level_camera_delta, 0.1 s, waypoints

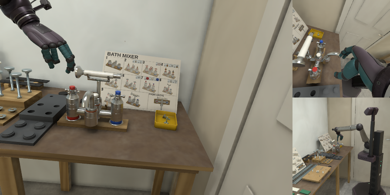R -263 150 570, 11 97 20, 93 -3 -36, 60, tips 15 9 124, 24 84 126, 7 84 126, -10 40 66, -21 39 59. Base. Camera 407, 4 36 93, 99 -12 0

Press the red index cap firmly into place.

R501483479503497498499t500500500i500500500m500500500r499500500l500500500 B500499500
